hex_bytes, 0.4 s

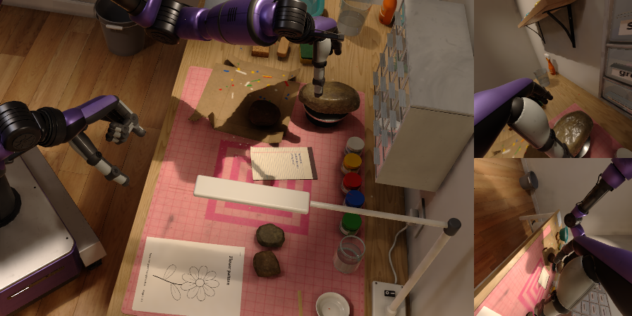R -197 1188 910, 70 71 -11, 15 1 99, 92, tips 27 1 218, 27 163 219, 11 76 130, -17 71 115, -37 68 104. L 372 1224 1308, 29 95 -9, -35 2 -94, 168, tips 27 19 216, 37 -183 218, 7 -183 220, -22 -184 213, -49 -181 180. Camera 1422, 6 79 61, 100 -7 0

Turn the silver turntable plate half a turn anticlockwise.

8008008008008008007358008008008008008008008008008008008008008008007236E06CD716770B5B000800800800800800800800800800800800800800800800
